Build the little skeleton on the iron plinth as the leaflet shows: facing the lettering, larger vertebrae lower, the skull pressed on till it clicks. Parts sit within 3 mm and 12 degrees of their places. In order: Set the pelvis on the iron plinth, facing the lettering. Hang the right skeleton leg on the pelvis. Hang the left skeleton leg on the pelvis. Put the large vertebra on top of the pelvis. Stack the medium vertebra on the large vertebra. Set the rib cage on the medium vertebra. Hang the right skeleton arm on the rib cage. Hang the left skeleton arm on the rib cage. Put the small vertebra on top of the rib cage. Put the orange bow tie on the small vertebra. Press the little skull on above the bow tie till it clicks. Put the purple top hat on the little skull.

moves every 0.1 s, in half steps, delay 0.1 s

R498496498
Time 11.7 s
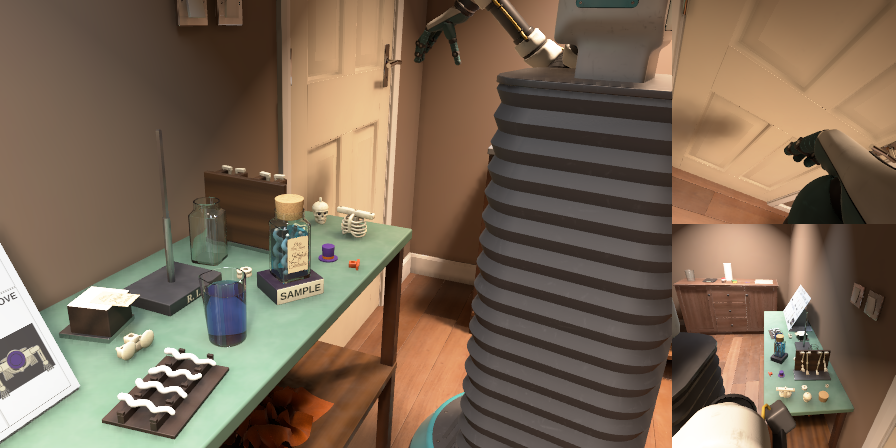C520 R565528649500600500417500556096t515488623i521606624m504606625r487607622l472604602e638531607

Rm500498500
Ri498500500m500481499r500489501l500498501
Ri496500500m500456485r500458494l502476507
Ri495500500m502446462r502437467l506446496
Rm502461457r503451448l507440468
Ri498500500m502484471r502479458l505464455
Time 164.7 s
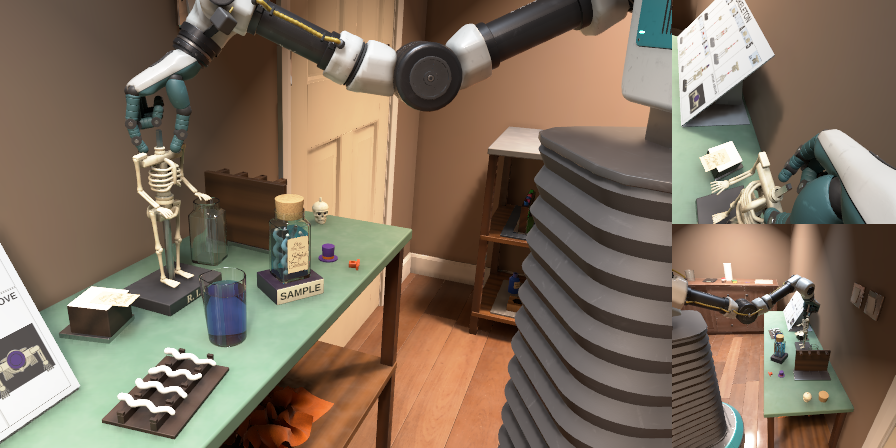C520 R434547455501600490408497461016t515524624i516569625m507543571r490540563l478540557e531520464

R495472517m500500502r500500502
R495468519r500500501l501500501
R494466521m500501502
R495474515
R499484508l500499501
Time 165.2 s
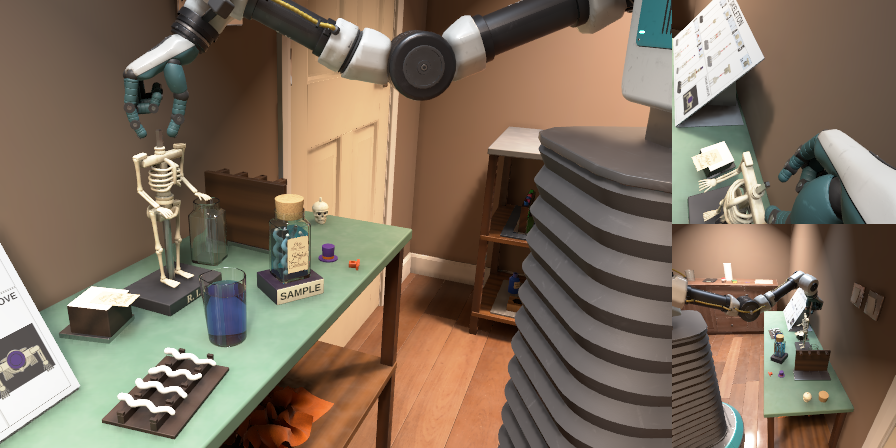C520 R432541460501600490408497461015t515525624i516568625m507543574r490540566l479540558e529515467

hold
hold
hold
R510488514498496500500t500503500i500498500
R519478532498492500500t501507499i501493499m500500497r500501498l501500498
R541478545500484502500t500502500i500498500m499500500r500501500l501500500
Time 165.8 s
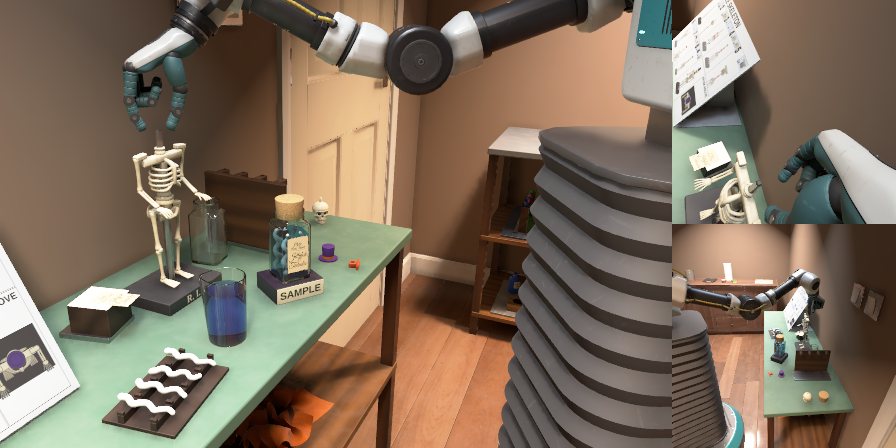C520 R433539462501599490408497460013t515527624i516567625m507543574r490540566l478539559e529515470

R563488547502478502500t500498500i499501500r500500501
R586504543504470503500m500500502l500500501
R603518538505464505500
R613534529507462505500
R613546525511462506500
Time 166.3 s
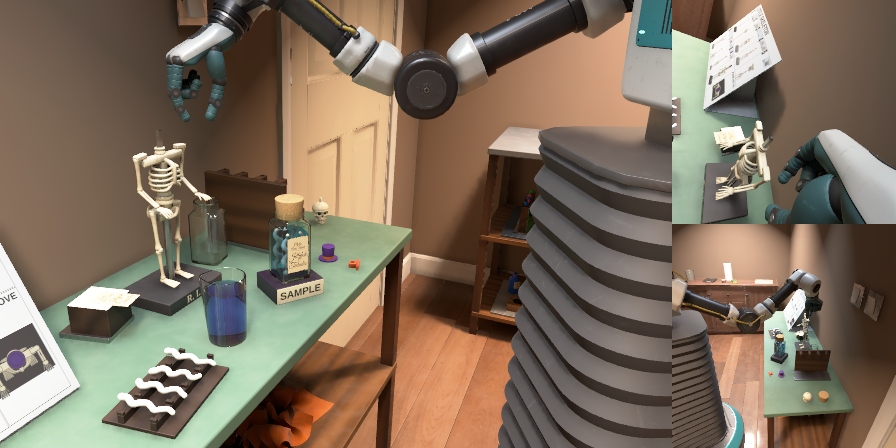C520 R450540473500600493420495441013t515527624i515567625m506543574r490540566l479539559e539532482

R610554521511462508500
R609560516511462508500
R607566516510464510500
R601570515510466510500
R599574515510468510500
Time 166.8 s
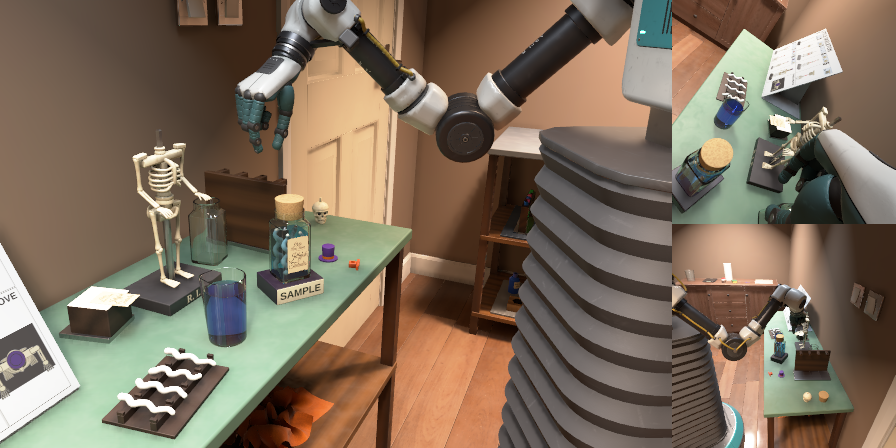C520 R476554479493600501441497419013t515526624i515567625m506543574r490540566l479539559e561548496

R597578512510468512500
R595582514508468513500
R591586513508468513500
R585586514506468513500
R575582513506470513500
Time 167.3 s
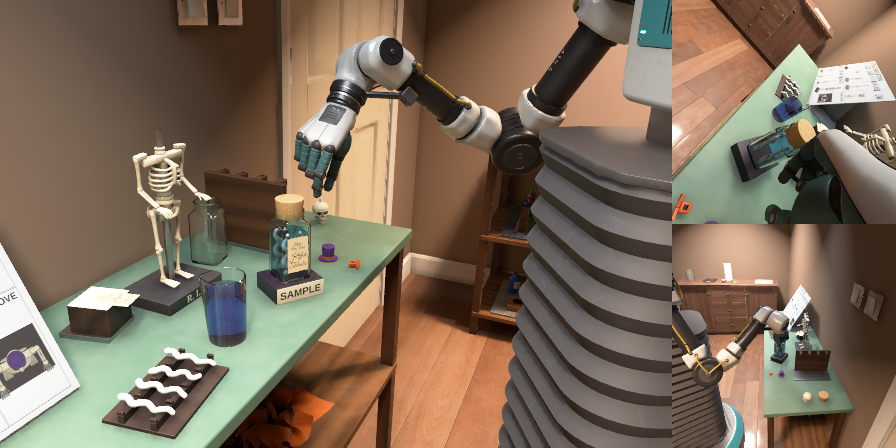C520 R496572483482598506463499407013t515526624i515567625m506543574r490540566l479539559e584553509

R561576512506472513500
R545566510504474511500
R528550505503480509500
R514532500501484506500
R505516497
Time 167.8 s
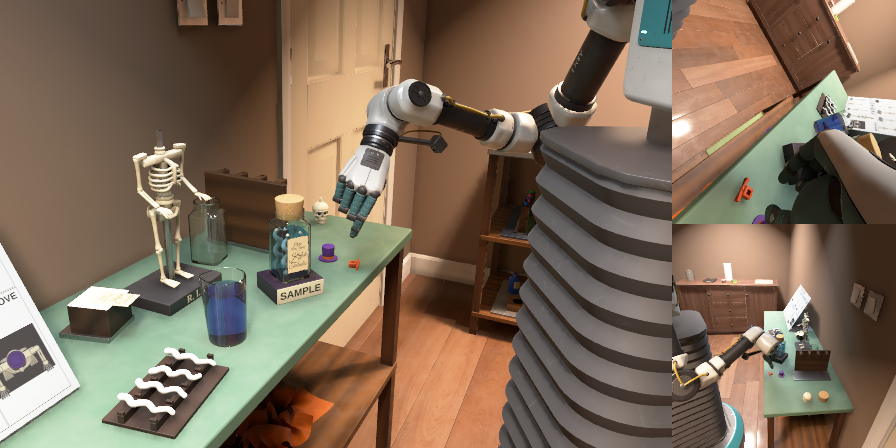C520 R510590486470595504486500401013t515526624i515567625m506543574r490540566l479539559e603552516

R500504498
hold
hold
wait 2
R498498498
hold
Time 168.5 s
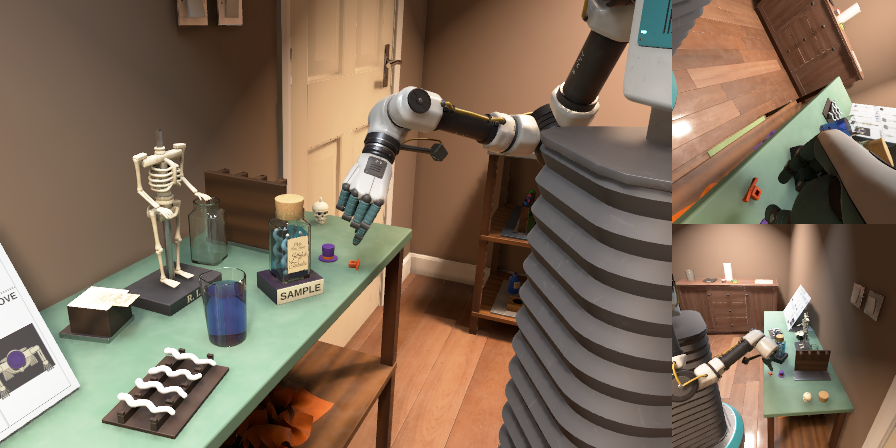C520 R510592486469595503488500401013t515526624i515567625m506543574r490540566l479539559e602552516

R498498498
hold
hold
R497516493502498500500
R494534489
R492546488
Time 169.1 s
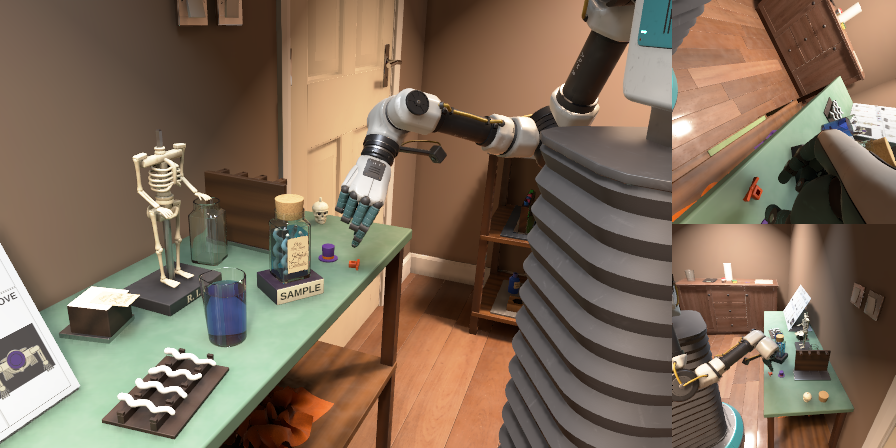C520 R509595485469595503489500401013t515526624i515567625m506543574r490540566l479539559e602554512

R493546493
R494538497
R496528499
R498514498
hold
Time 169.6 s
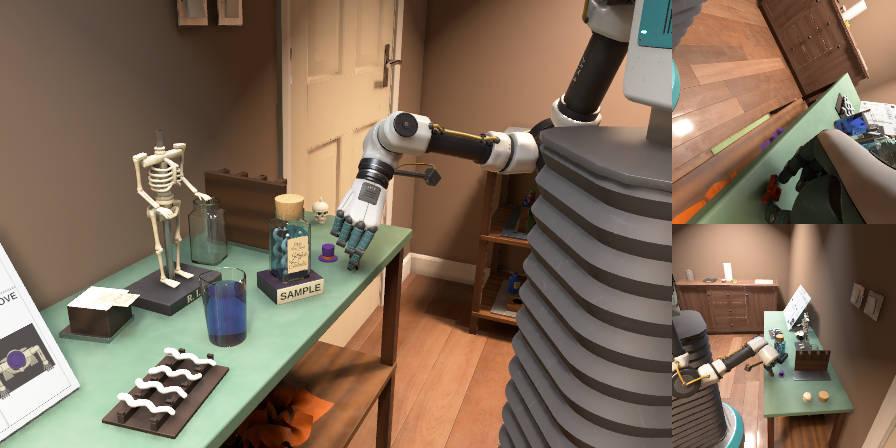C520 R508604484469595504489500401013t515526624i515566625m506543574r490540566l479539559e601557507

R500502498
Rt500501500
Rt501505499i501496499m500500499r500500499l500500499
Rt501509498i501493498m500500497r500500497l500500497
Rl501500497
R500492500m500500497r500500497
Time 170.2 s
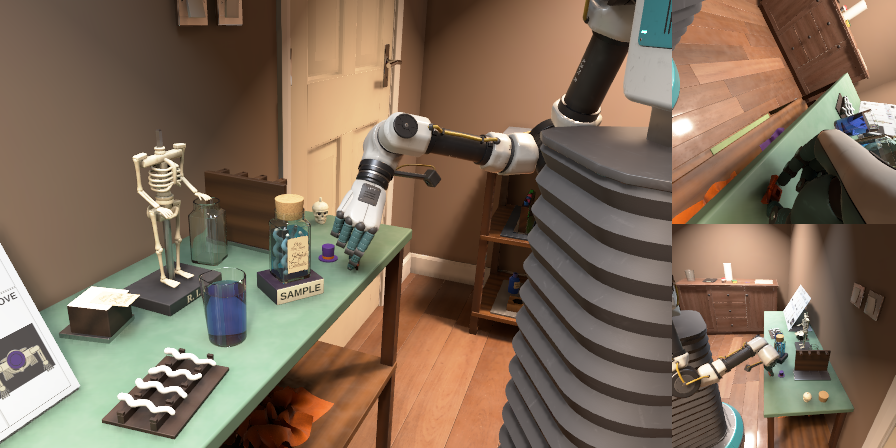C520 R507604484469595504489500401005t515532623i516561623m507543572r490540564l479539557e601557506

R498472500m500500497r500500497l501501498
R490450500500504500500t500501500i500499500m500500497r500500497l500500498
R478432500500506500500t500498501i500501501m500500497r500500497l500500498
R464422500498508498500m500500497r500501498l500501498
R449412502499508496500t500500501l500501499
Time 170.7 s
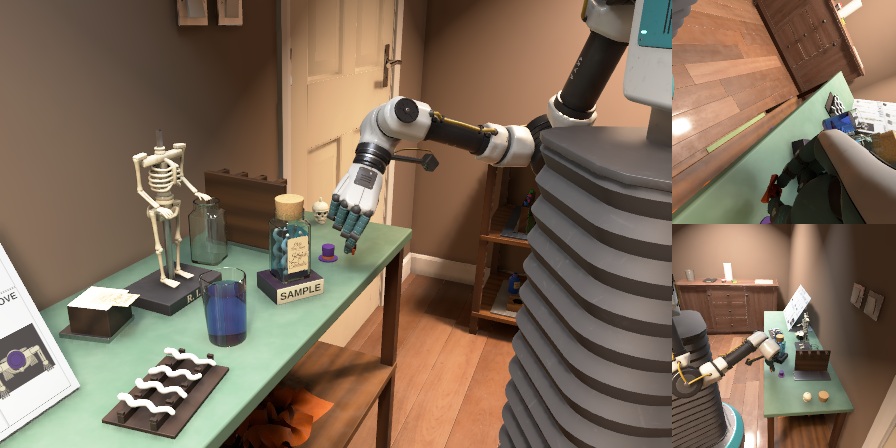C520 R504593485470595504486500401005t515532623i516561624m507544567r490540560l479540554e597555510

R440406498499508494500t500501500i500499500m500501500l500500501
R432406495501508494500t500502501i500500501m499500508r500499507l500499506
R427406488501508494500t500503501i500499501
R424408481501508496500i500498501
R425412477501508496500t500505500i500496500
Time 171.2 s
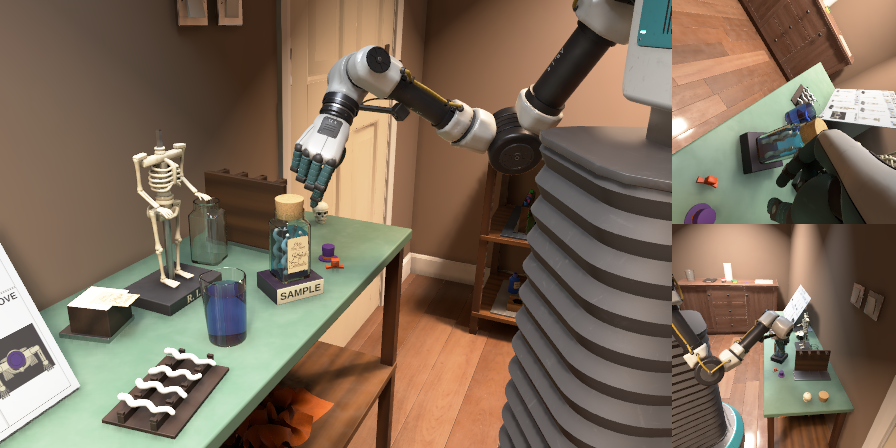C520 R487570483475597506479501402002t515535625i516561625m506543574r490540566l479539559e575552504

R435428477501508496500t500505500i500495500
R462456483t499505500i500495500
R489482492500502500500t499505500i500495500
Rt500504500i501495500
R504496499500500500500t501504499i501496499
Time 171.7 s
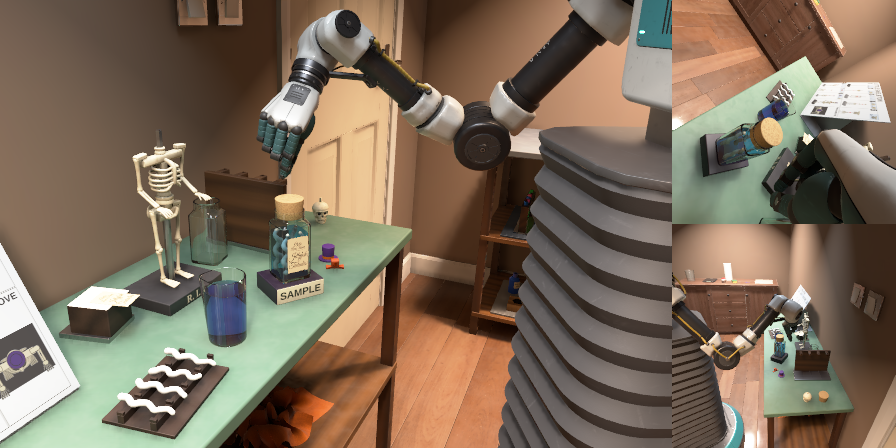C520 R479561480477597507476501403000t515541625i516554626m506544574r490540566l479539559e563549497

Rt501506498i501494498m500500499r500501499l500500499
R502500498500506500500t500502498i500499498
R508502503500512500500t500493500i499507500l501500500
R518510511498520500500t500486500i499512500m500500501r500500501
R527518519498526502500t500486500i499512500
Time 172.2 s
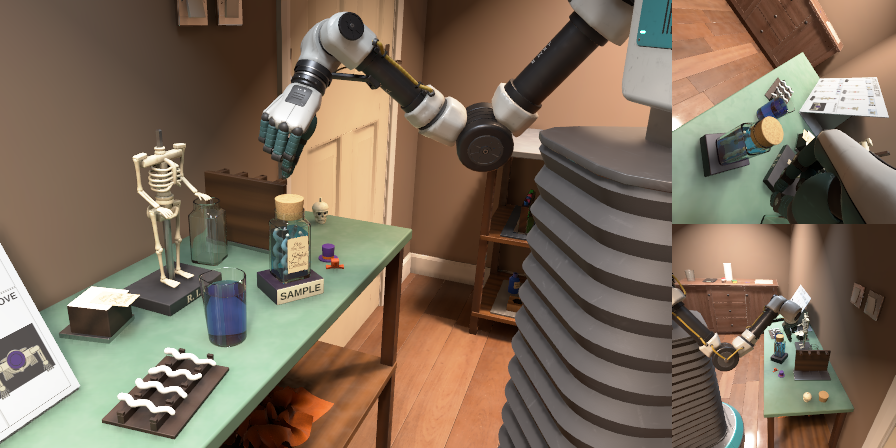C520 R480562481478597508469501405001t515536624i516559625m506544574r490541566l479539559e565550499

R540530527498534502500t500491500l500500501
R549536535498538502500
R554542538498540502500
R554542538498540502500
R553540535498540502500
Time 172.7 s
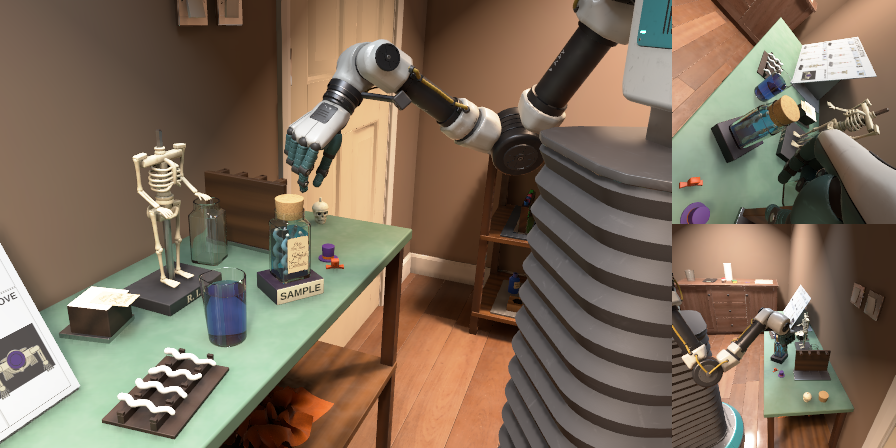C520 R491572490480597512441498419013t515527624i516566625m506544575r490541566l479539560e586553510

R551538535498540502500
R549538535498542502500
R547536532498542500500
R544534530498540500500
R542532527500540500500
